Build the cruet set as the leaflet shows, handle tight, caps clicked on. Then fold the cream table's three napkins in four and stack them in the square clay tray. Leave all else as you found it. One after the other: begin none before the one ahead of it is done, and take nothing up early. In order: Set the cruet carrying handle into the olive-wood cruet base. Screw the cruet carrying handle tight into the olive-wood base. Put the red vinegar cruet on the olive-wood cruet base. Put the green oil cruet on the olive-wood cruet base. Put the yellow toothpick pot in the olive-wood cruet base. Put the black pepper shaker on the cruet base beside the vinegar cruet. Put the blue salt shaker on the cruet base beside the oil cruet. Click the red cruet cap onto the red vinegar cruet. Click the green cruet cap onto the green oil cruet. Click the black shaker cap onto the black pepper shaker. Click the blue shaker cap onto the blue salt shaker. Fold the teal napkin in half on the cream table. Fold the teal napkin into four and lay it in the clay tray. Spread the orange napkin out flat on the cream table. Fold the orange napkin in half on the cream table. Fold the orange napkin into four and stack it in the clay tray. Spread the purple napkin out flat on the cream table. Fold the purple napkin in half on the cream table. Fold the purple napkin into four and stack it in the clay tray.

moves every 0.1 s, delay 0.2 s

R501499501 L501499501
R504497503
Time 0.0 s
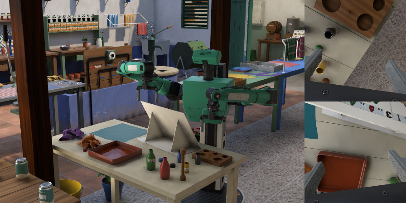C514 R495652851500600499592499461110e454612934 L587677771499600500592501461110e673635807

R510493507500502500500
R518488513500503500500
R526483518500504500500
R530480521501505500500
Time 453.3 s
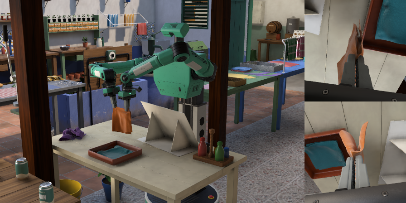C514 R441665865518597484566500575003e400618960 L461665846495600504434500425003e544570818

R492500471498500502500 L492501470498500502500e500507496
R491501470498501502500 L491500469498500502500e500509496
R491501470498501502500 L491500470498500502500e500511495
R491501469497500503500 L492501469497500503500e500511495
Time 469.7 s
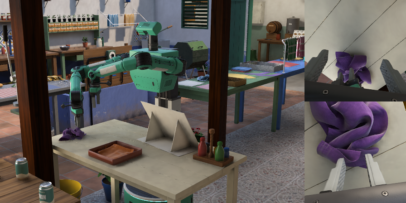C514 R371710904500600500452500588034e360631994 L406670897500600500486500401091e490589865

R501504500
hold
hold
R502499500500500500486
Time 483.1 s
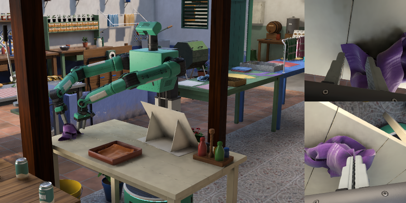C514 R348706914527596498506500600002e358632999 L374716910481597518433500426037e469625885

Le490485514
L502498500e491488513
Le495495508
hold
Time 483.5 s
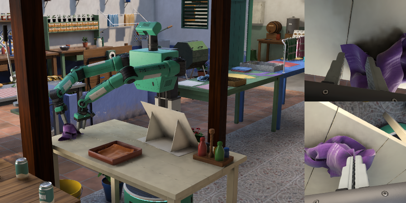C514 R348706914527596498506500600002e358632999 L374716910481597518433500426037e465615889

hold
hold
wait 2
R500500502500501500500 L502498501499503499500
R498501504 L502497501498507499500
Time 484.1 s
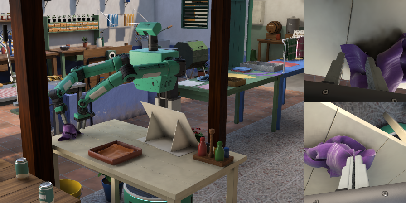C514 R348706914527596498506500600002e358632999 L374716910481597518433500426037e464613891

R495501507499502499500 L502496503497511499500e499511502
R493502508499503499500 L503495503496514498500e501513501
R493503509500504499500 L504495503496516498500e499514502
R493504509500503499500 L503495503496516498500e498514504
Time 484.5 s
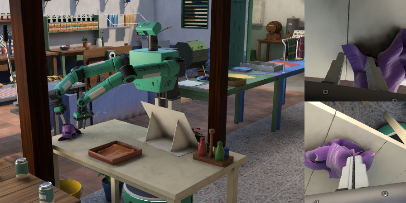C514 R346707916528596497509500600002e358633999 L374715911485597516425499434037e463614892

R492503509500503499500 L503495503495517497500e498516506
R492503509500503499500 L503496504495517497500e497515508
R493503509500503499500 L502496504495517498500e496514509
R494502508500503499500 L502497504495517498500e496513510
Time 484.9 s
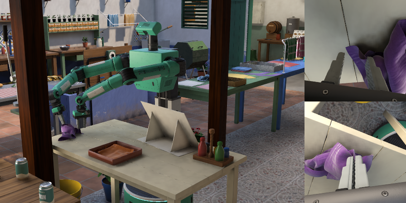C514 R342709919530595496513500599002e357633999 L375713912492599513411499454037e463618892

R495501506 L501497504495517498500e496514511
R497501504500502500500 L500498503495517498500e497515512
L500499503495517499500
L499499503495517500500
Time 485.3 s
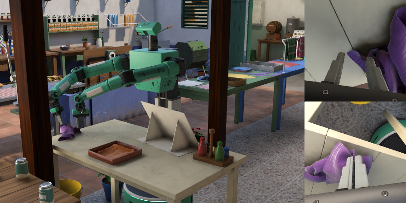C514 R339710922531595495516500599002e357634999 L375713914498600507403500477037e462622895

L498500504495517501500e496510511
L497501504494517501500e496513512
L496502504494517501500
L496502504495517501500
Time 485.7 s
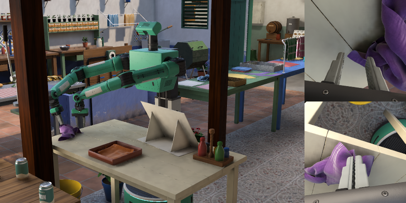C514 R339710922530595495517500598002e357634999 L374713915499600500400499502037e461625898

L497502504496516501500e496511511
L497501503496514501500e499517509
L498500502496510501500e499517508
L500500501497507500500
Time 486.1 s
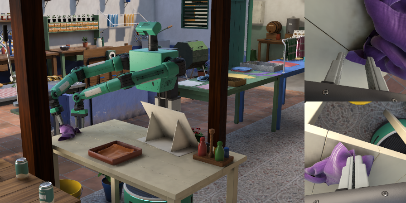C514 R339710922530595495517500598002e357634999 L371714916498600493403500526037e460628902

Le501509505
L501499501
hold
L501499500500500501500
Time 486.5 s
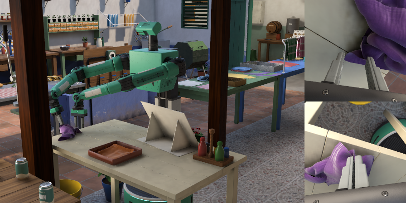C514 R339710922530595495517500598002e357634999 L371715917497599490406501534037e460633903

hold
L502498500
hold
L502498501500500500497
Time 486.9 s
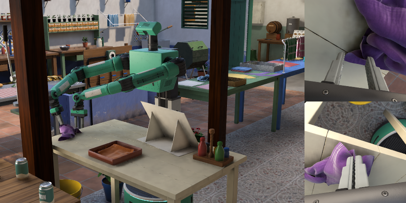C514 R339710922530595495517500598002e357634999 L370715917496599490406500534037e460634903

L501499505502501499500e502515508
L501501507504502499500e502528511
Le502523509
L503501500501500499500
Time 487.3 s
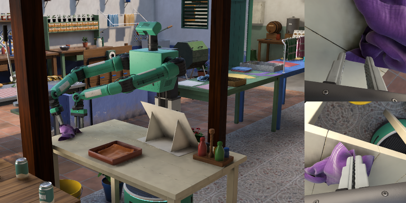C514 R339710922530595495517500598002e357634999 L370715918497600492406500535034e460635903

hold
hold
L505491499501498500500
L510482498503495500503
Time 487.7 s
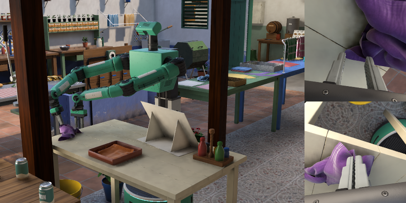C514 R339710922530595495517500598002e357634999 L370716918499600494406501535034e461641905

L516474495505491500500
L520471495506488499503
L519474496505486499500
L516480497505485500500
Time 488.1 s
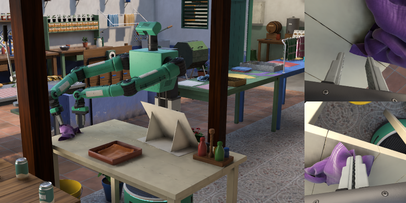C514 R339710922531595495517500598002e357634999 L374708917499600499404499527039e464639898

L516483498505484500500
L517484497505484500504
L517484497505484500500
L517484497505484501500
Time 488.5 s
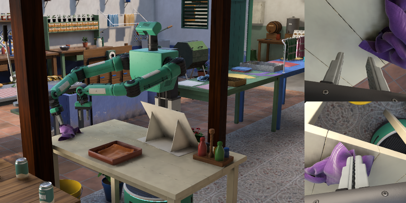C514 R339710922531595495517500598002e357634999 L381700916498600505400498505043e471638887

L516483497505484501500e514498482
L516483497505485500505
L516483497505485500500
L517485497505485500500
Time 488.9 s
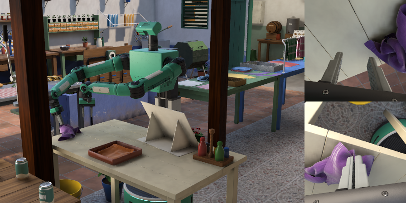C514 R339710922530595495517500598002e357634999 L387693914495599512402497481048e478638878

L515485497504485500500
L514486498504487500500
L510489499503490500500
L508493499502493500503
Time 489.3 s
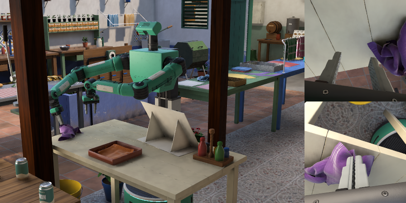C514 R339710922530595495517500598002e357634999 L393687913491598516408499461048e484638871

L504496500
hold
hold
L502499500
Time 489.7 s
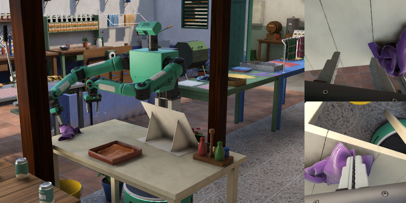C514 R339710922530595495517500598002e357634999 L395685913490598518412500453051e488639869

hold
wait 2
Le498490498
Le497471493
Le495457492
